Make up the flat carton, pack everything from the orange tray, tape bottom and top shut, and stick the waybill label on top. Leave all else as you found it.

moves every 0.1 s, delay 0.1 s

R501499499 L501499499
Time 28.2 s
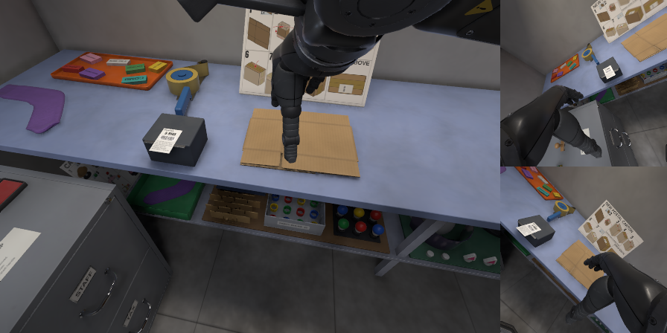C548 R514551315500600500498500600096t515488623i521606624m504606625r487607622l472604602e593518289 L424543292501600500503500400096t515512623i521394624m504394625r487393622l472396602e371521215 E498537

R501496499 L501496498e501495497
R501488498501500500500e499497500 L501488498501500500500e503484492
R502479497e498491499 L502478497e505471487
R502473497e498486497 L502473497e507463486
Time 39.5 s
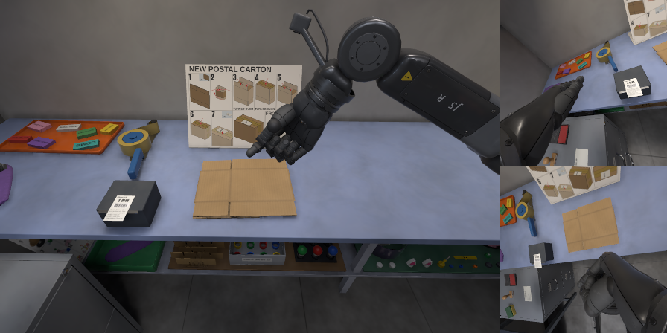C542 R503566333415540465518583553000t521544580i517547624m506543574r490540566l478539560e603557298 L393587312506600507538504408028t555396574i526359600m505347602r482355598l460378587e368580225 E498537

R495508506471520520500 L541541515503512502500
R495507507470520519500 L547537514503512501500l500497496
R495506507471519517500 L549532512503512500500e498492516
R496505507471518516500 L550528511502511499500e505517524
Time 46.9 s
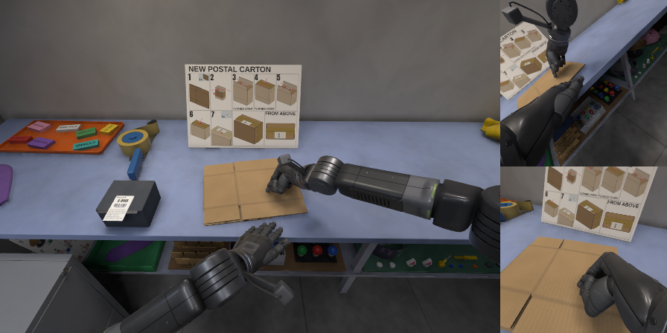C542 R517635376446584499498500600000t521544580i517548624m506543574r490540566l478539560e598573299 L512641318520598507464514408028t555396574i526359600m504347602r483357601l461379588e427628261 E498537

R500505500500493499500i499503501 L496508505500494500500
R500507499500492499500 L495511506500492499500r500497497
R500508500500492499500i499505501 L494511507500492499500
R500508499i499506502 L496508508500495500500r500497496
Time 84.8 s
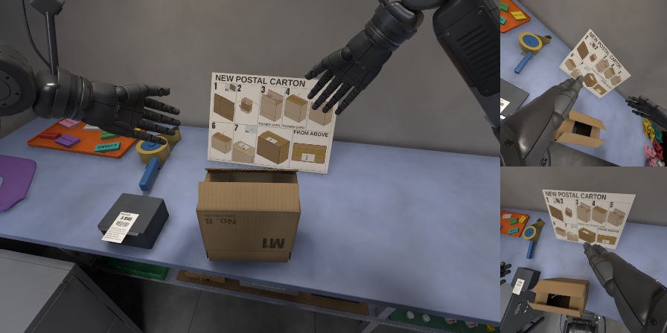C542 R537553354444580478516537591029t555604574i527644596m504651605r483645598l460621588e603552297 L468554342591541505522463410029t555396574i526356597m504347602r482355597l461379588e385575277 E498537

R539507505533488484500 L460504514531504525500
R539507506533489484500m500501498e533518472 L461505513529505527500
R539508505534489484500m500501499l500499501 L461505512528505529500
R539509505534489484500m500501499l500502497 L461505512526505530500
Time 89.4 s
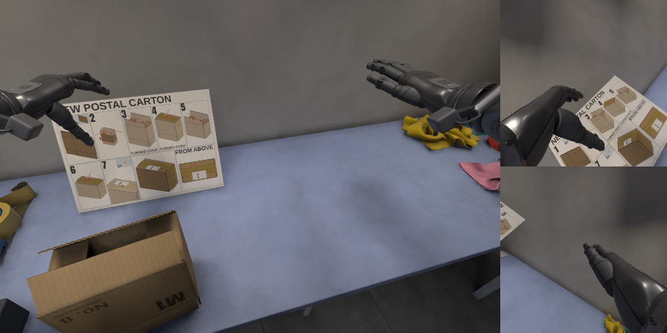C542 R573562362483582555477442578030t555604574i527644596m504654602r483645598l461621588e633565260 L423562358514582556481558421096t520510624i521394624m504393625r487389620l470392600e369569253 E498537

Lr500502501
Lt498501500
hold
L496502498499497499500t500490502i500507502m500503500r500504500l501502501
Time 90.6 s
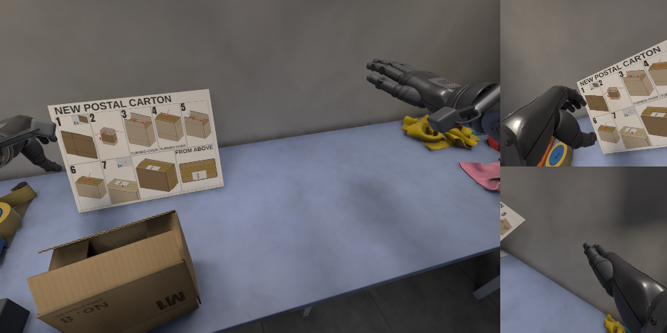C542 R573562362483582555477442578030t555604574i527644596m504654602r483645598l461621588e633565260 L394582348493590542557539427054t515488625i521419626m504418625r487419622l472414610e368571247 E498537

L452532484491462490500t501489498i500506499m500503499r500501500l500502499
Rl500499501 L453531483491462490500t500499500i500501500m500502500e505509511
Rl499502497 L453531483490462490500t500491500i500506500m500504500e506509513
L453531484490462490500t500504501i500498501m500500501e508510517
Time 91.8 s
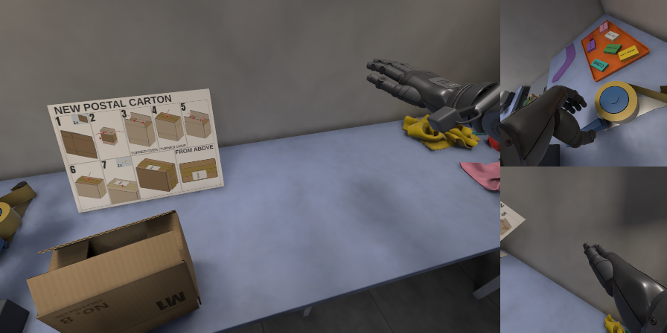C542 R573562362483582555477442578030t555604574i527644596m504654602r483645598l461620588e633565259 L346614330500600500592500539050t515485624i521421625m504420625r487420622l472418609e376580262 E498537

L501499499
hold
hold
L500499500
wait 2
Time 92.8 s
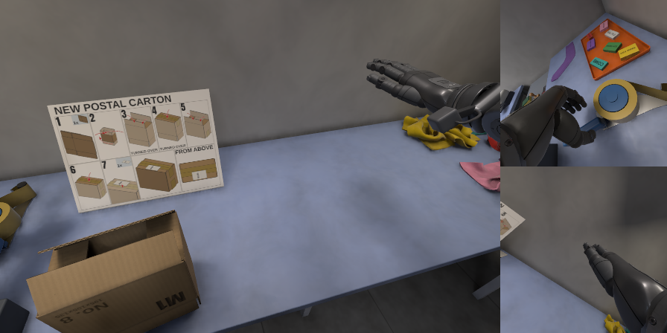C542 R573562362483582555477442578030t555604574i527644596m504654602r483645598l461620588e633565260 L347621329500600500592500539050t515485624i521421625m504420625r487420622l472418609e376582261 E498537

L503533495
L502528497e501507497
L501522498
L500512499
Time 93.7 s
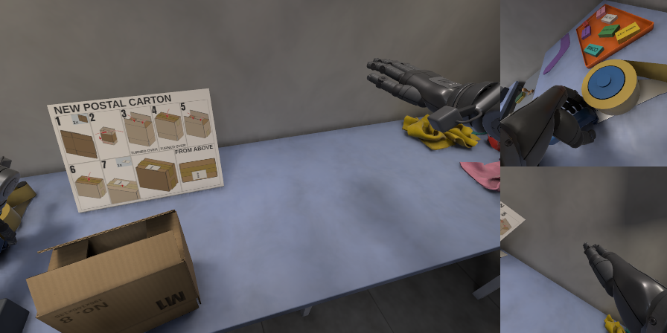C542 R573562362483582555477442578030t555604574i527644596m504654602r483645598l461621588e633565260 L348634328500600500592500540047t515484625i521423625m504422625r487422622l472420609e377586259 E498537

Lt500495500i500505500m500505500r500505500l500506500
Lt500496500i500505500m500505500r500505500l500506500
Lt500496500i500505500m500505500r500506500l500506500
Lt500496500i500505500m500505500r500506500l500505500
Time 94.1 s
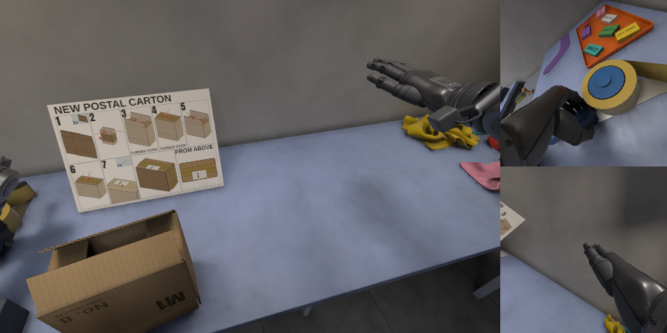C542 R573562362483582555477442578030t555604574i527644596m504654602r483645598l461621588e633565260 L348634328500600500592500540033t515478625i521430625m504430625r487429622l472430609e377586259 E498537

Lt500495500i500505500m500505500r500506500l500505500
Rl500499501 Lt499495500i500505500m500505500r500506500l500505500
Rl500502497 Lt499495500i500505500m500505500r500506500l500505500
Lt500495500i500505500m500505500r500503500l500504500
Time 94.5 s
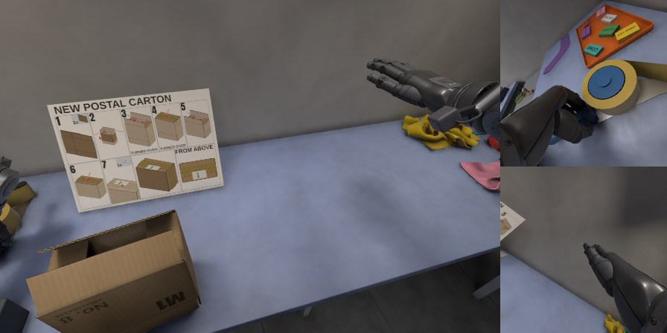C542 R573562362483582555477442578030t555604574i527644596m504654602r483645598l461620589e633565260 L348634328500600500592500540021t515472625i521436626m504436625r487437622l472436609e377586259 E498537

Lt500497500i500503500m500505500r500499500l500504500
Lt500495498m500501499r500502499
Lt501486496i500506498m500502499l501500500
Rl499502497 Lt502477492i499511496m500505497r500503499l501501500
Lt502476492i499512496r501503499
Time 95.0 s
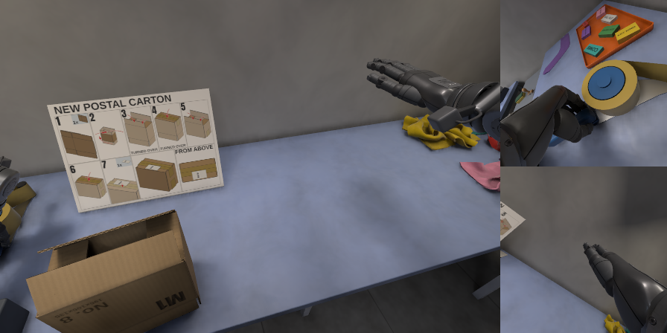C542 R573562362483582555477442578030t555604574i527644596m504654602r483645598l461620588e633565259 L348634328500600500592500540017t515470624i521438625m504438625r487438622l472439609e377586259 E498537

Lm500506498l500501500
Ll500501500
hold
Ll500502500
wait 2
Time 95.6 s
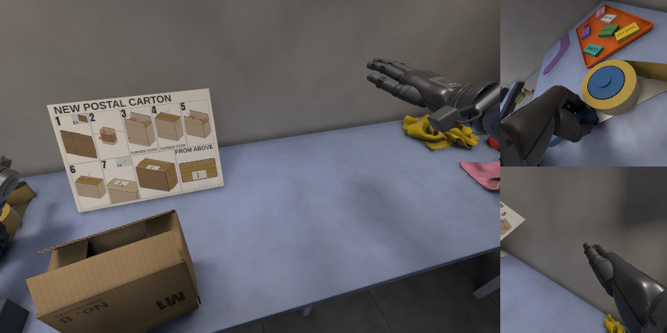C542 R573562362483582555477442578030t555604574i527644596m504654602r483645598l461620588e633565259 L348634328500600500592500540017t515470624i521438625m504438625r488438621l472440609e377586259 E498537

L499489501
L498479504
L498471506i500512496l501502499
L498470506
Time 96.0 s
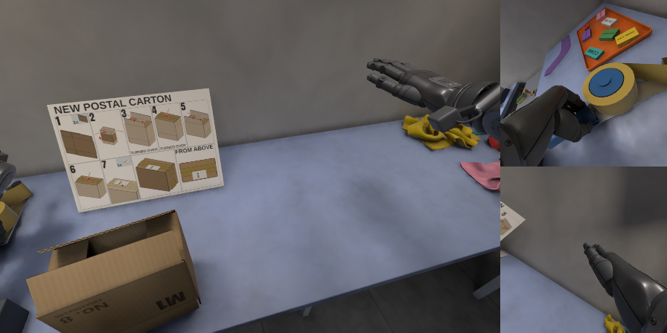C542 R573562362483582555477442578030t555604574i527644596m504654602r483645598l461620588e633565259 L347627330500600500592500540016t516469624i521437626m503438625r488439621l472440609e377584261 E498537

L497468508i499514495m501507497
L496468510
L495467513
L494467515
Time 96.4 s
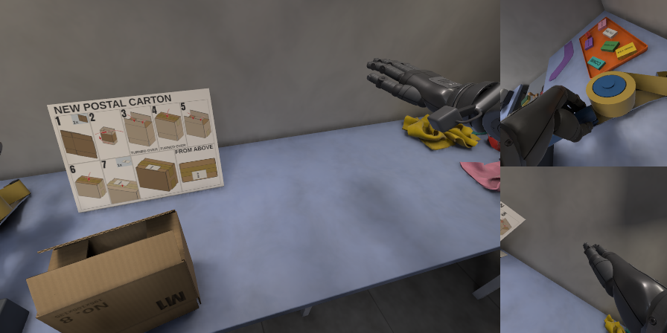C542 R573562362484582555477442578030t555604574i527644596m504654602r483645598l461620588e633565259 L345616334501600500592499540016t516469624i520437626m504439625r488440621l473441609e379580266 E498537

L493468517t500478493i500515495m500506498r499501500l499500500
L493469518
L493469516
L495468512
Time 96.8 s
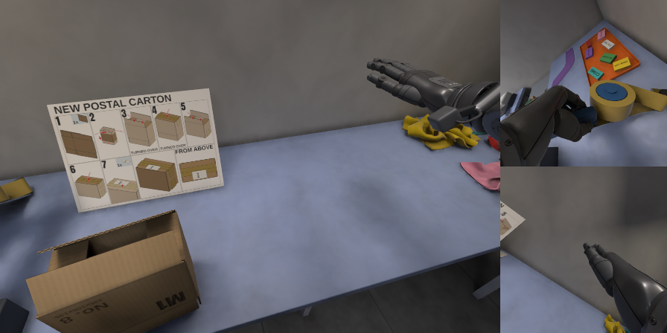C542 R573562362484582555477442578030t555604574i527644596m504654602r483645598l461621588e633565259 L342604341501600500592499540016t516469624i521436626m504439625r487440621l472441609e383573276 E498537

L498466505501503501500
L501463498501506502500
L503461489502513504500e483491480
L506462483503519505500
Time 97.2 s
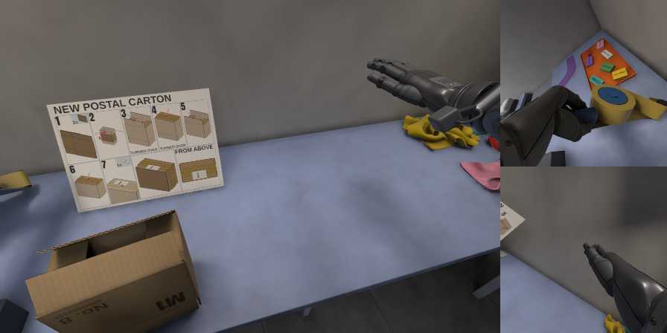C542 R573562362483582555477442578030t555604574i527644596m504654602r483645598l461621588e633565259 L342589341498600501596502528017t515469625i521437626m504438625r487440621l472441609e381568275 E498537

L508463477503524506500
L510463474503527506500
L510462473503529506500t500478492i500516494l501500500
L511462473503529507500
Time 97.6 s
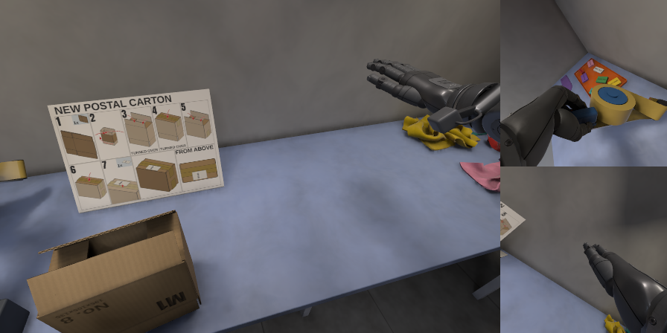C542 R573562362483582555477442578030t555604574i527644596m504654602r483645598l461621588e633565259 L345577333492600506600508497017t515469624i521437626m504438625r487440621l472441609e371566257 E498537

L513460472503529507500
L514458472503529508500
L516456470504529509500i499515495l499500500
Rl500499500 L517455470504528510500
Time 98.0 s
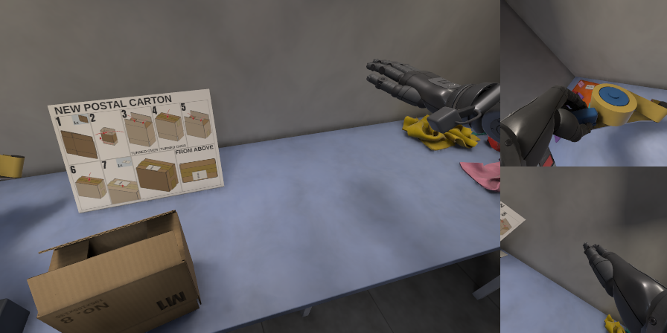C542 R573562362483582555477442578030t555604574i527644596m504654602r483645598l460621588e633565259 L349562322484598514589520458017t514470624i521437626m504439625r487440621l473441609e365557236 E498537

L519453469503527511500
Rl499503496 L521452471503526513500e504472447
L523454474503526514500e506482454
Rl499504495 L524456477503526515500e507489461
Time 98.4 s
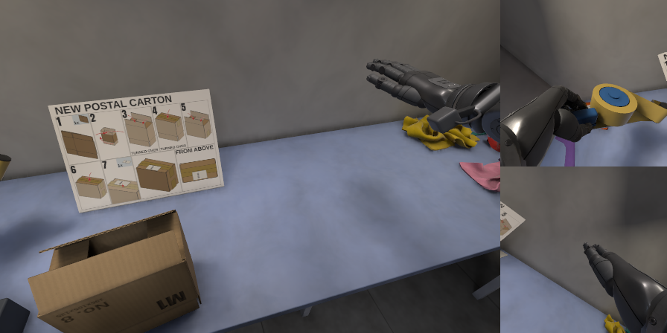C542 R573562362483582555477442578030t555604574i527644596m504654602r483645598l460620589e633565260 L357544311474593524563535431017t514470625i521438626m504439625r487440621l472441609e365546216 E498537

L526460481502525516500e507492469
L527463485502524517500e506496477
L528466489501523517500
L529469493501523517500
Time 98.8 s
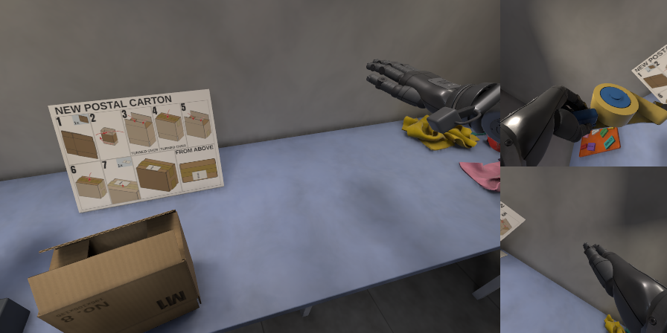C542 R573562362483582555477442578030t555604574i527644596m504654602r483645598l460620588e633565260 L368528304461584537521548415017t513471625i521439626m504439625r487440621l472441609e367544207 E498537

L531473497500524518500t503476492i499512495m501505498
L532476501500524518500
L532479505499523518500
L533481508499523518500
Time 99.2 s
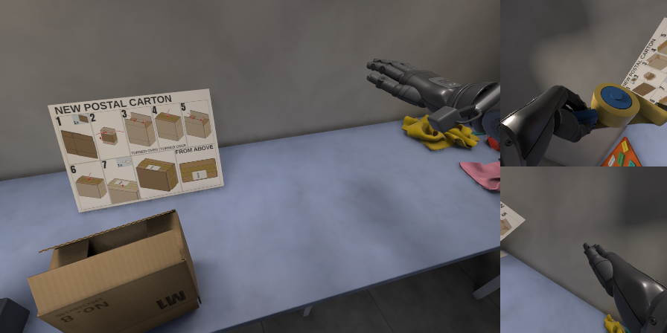C542 R573562362483582555477442578030t555604574i527644596m504654602r483645598l460620588e633565260 L380519305455574550480546414017t513471625i521439625m505439625r487440621l472440609e366546210 E498537

L534484512498524517500t505476492l499500500e492515550
L534487514498524516500e494523572
Re500498500 L535490517497524515500e500521581
L537490520497525516500e507510574
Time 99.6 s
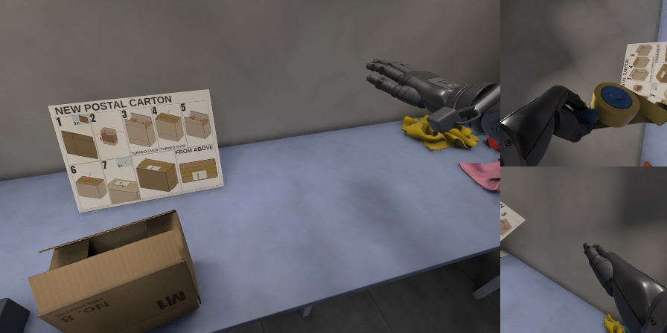C541 R573562362484582555477442578030t555604574i527644596m504654602r483645598l460620588e633565260 L392515310457566562447537424017t513471625i521439625m505439625r487440621l471440609e364553235 E498537

L539491522497525516500e511501561
L539493523497526514500m500504499l501501500e515496553
L540494525497526512500
L540496527497527510500
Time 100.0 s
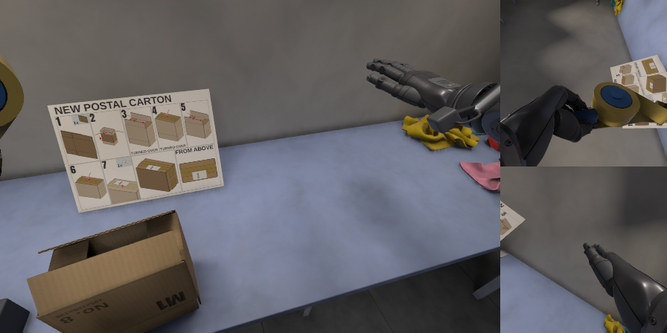C542 R573562362484582555477442578030t555604574i527644596m504654602r483645598l460621588e633565260 L410512322471561573414517451017t514470625i521439625m505438625r487440621l471441609e370552258 E498537

L540498529496528509500
L540498531495528508500
L541498532495528507500
L539499531496526506500
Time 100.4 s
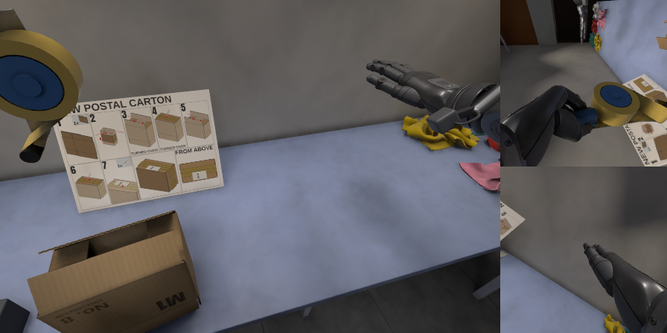C542 R573563362484582555477442578030t555604574i527644596m504654602r483645598l460621588e633565259 L426512333490564576402506483017t514470625i521438625m505438625r487440621l471441609e380549276 E498537

Rl500502497 L526499519498517504500
L510498506
hold
hold
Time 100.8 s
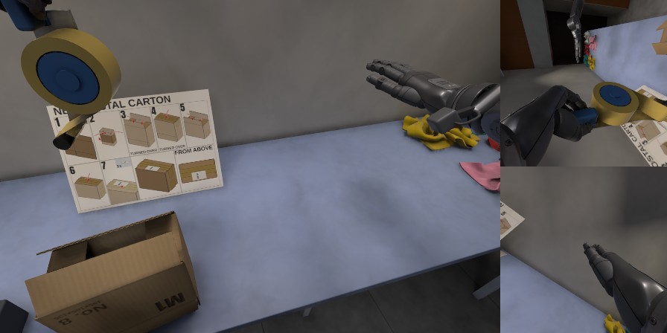C542 R573563362483582555477442578030t555604574i527644596m504654602r483645598l461621588e633565259 L432512338499565576400501498017t515470625i521438625m505438625r487440621l471441609e385548281 E498537

L499498498500500499500
hold
Lt504477492i499514495m500506498l502501500
L500498498 B499497503
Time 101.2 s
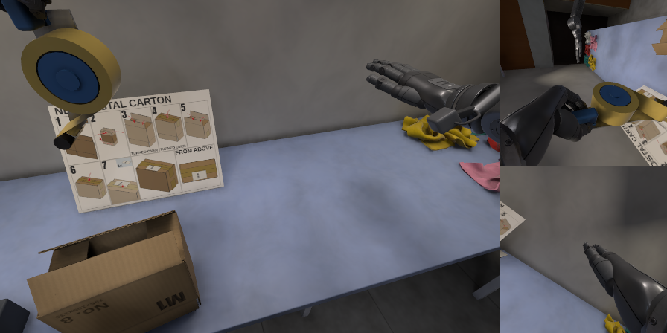C542 R573563362483582555477442578030t555604574i527644596m504654602r483645598l461621588e633565259 L432512338500566575400502498017t515470625i521438625m505438625r487440621l472441609e386548282 E498537

B496488513
B493475526
B490462539
B487452548
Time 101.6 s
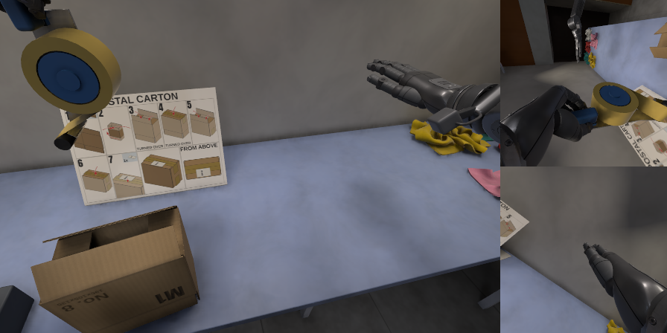C542 R574562362484582555477442578030t555604574i527644596m504654602r483645598l461621588e633564256 L433512338500566576400502498017t515470625i521438625m505438625r487440621l472441609e386548285 E498537

B486445555
B486442559
B486442559
B486446556
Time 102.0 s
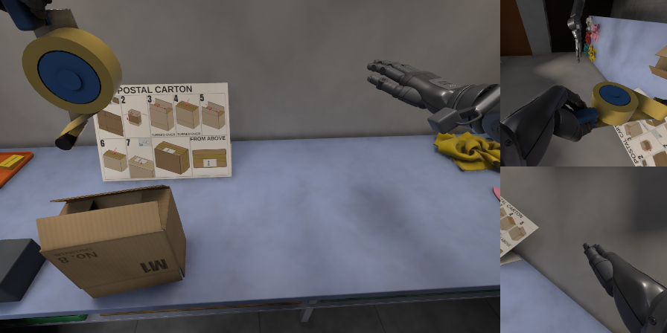C542 R572563362483582555477442578030t555604574i527644596m504654602r483645598l461621588e630565258 L432512338499565576400502498017t515470625i521438625m505438625r487440621l472441609e383548285 E498537

B488453549
B490463539
B493475526
B496488512
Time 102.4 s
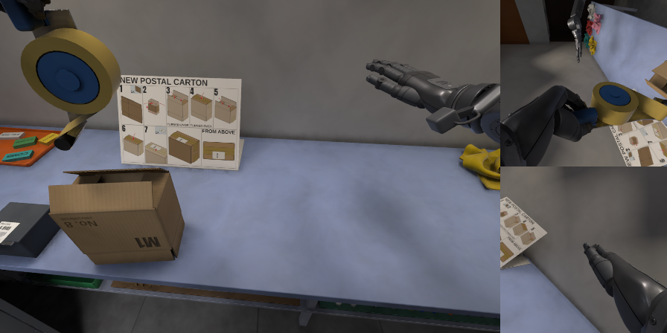C541 R572563362483582555477442578030t555604574i527644596m504654602r483645598l461621588e631565260 L432512338499565576400502498017t515470625i521438625m505438625r487440621l472441609e383548283 E498537

Lt503477492i500514495l500501500
hold
hold
hold
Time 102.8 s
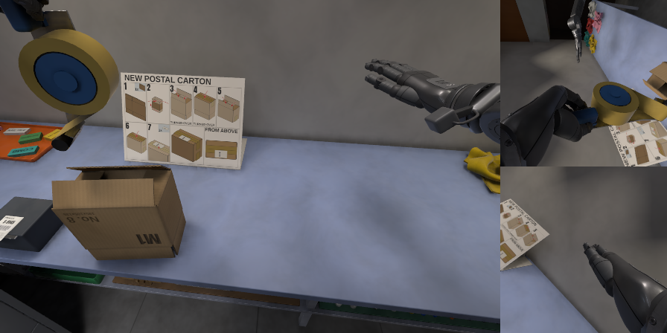C542 R573562362484582555477443578030t555604574i527644596m504654602r483645598l461621588e634565259 L432513338500566575400502498017t515470625i522438625m505438625r487440621l472441609e386548281 E498537

Rl500499501
Rl499502497
hold
hold
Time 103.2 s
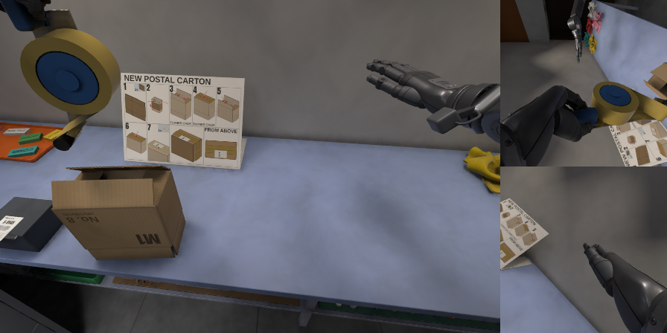C542 R573563362483582555477442578030t555604574i527644596m504654602r483645598l460620589e633565259 L432512338499566576400502498017t515470625i522438625m505438625r487440621l472441609e385548282 E498537

hold
hold
Rl500502497
E512501
Lm500505498r501500500l501502499 E539502
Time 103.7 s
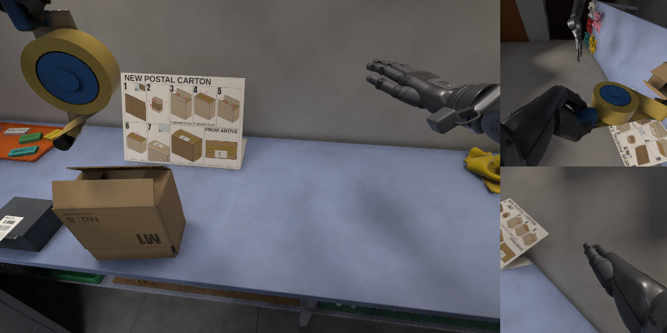C542 R574563361484582555478442579030t555604574i527644596m504654602r483645598l461620588e633565258 L433512339500566575400502499017t515470625i522438625m505438625r487440621l472441609e386548283 E499537

E572505
E599506
E610507
E601506
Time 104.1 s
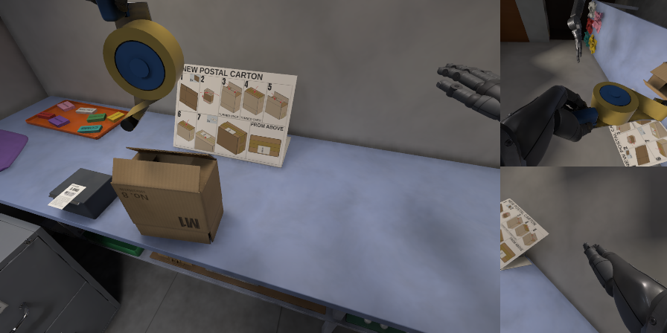C543 R617562327505582557507442581030t555604574i527644596m504654602r483645598l461620588e636564209 L478512356527566570406502534017t515470625i522438625m505438625r488439621l472442609e414547321 E520539

E574505
hold
hold
hold
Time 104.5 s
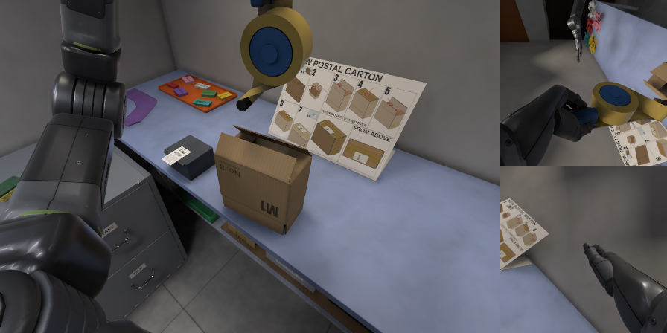C543 R638562295519582554527442577030t555604574i527644596m504654602r483645598l461620588e627564176 L511512358544566561418502557017t515470625i522438625m505438625r488439621l472442609e440547340 E534540

hold
hold
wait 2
R474503505499499500500 Lt504466485i498519492m500508497r500502500l501501500
R450508511498499500500 Lt505459479i498524490m500511496r500503499l501502500
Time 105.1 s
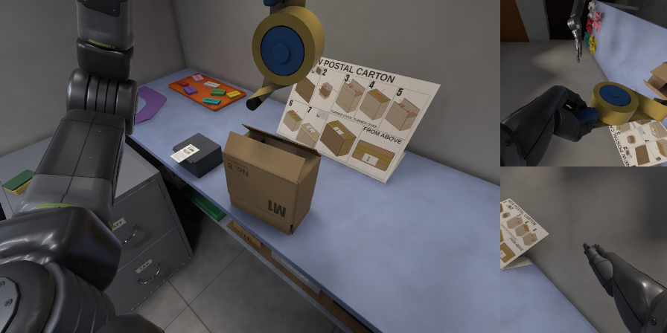C543 R638562294519582554528443577030t555604574i527644596m504654602r483645598l461620588e627565177 L511512358544566561418502557016t515470625i522438625m505438625r488439621l472442609e440547340 E535540

R435511515498498500500 Lt505458478i498525489r500504499
R434510515498498501500 Lt505458478i497526489m500512496
R435510515498498501500 Lm500512495l501503499
R436510514498499501500e500512550 Lt505457477
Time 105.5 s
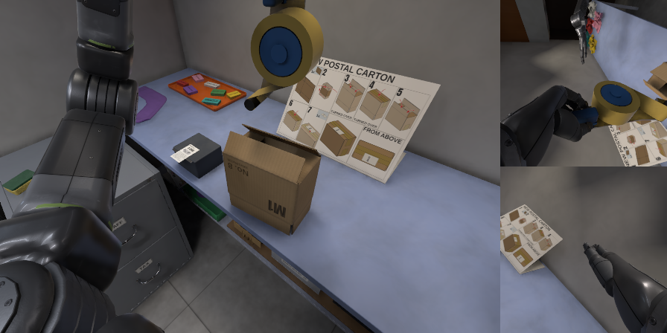C543 R610567301517584552526445580030t555604574i527644596m504654602r483645598l461621588e628571191 L511512358544566561418502557015t516469625i525439626m504439626r488441621l473442609e440547340 E535540

R436510514498499500500e497510555
R436510514498498500500
R436510514497498500500
R437510514497498501500
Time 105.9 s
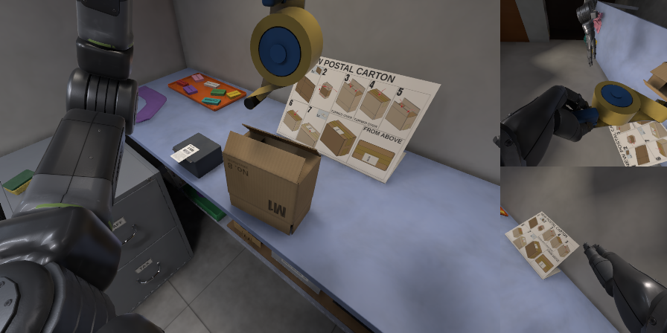C543 R588571307516585550525447581030t555604574i527644596m504654602r483645598l461621588e625575215 L511512358544566561418502557015t516469625i525439626m504439625r488442621l473443609e440547340 E535540

R437510514498498501500
R437510513498498501500e469504561
R436510513498498500500e464502560
R437510514498498500500e459501557 Li494526488
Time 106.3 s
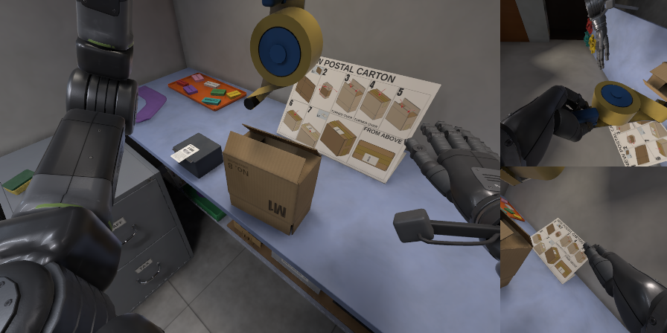C543 R562576313513587548524450584030t555604574i527644596m504654602r483645598l461621588e613577240 L511512358544566561418502557015t516469625i525439626m504439625r488442621l473443609e440547340 E535540

R437511514498498500500e455502552
R437511514498498501500l500499501e452501547
R437510513498498501500l500502497e449501541
R438510513498498501500e450492537
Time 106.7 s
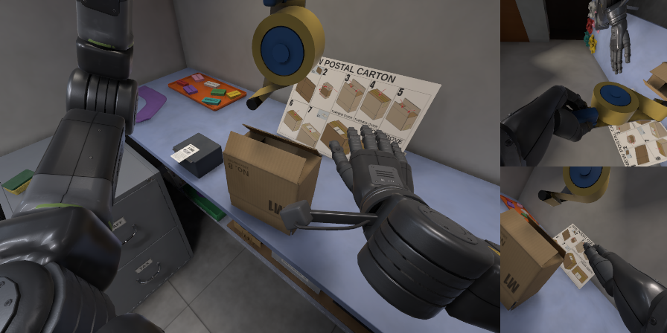C543 R536581319512588545522453586030t555604574i527644596m504654602r483645598l461620589e595578260 L511512357544566561418502557015t516469624i523438626m504439625r488442621l473443609e441547340 E535540

R437509513498498501500e454473534
R439510514498498501500e457458531
R444510517498498501500e458455525
R453510522l499502497e460461519
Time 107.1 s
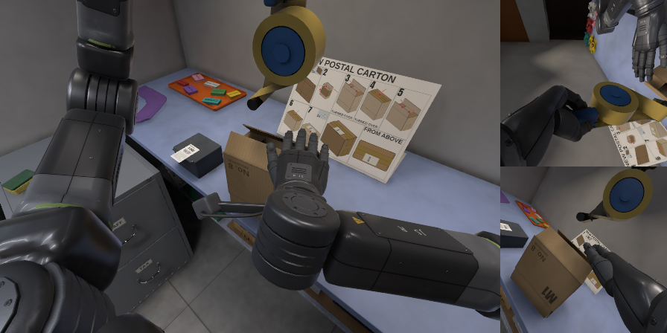C543 R511585326510590543520456588030t555604574i527644596m504654602r483645598l461621588e577564272 L512512357544566561418502557015t516469624i523438626m504439625r488442621l473443609e441547340 E535540

R474508533499499501500e474477510
R494509541e487493504
R506513535e497506500
R507518520e500517499
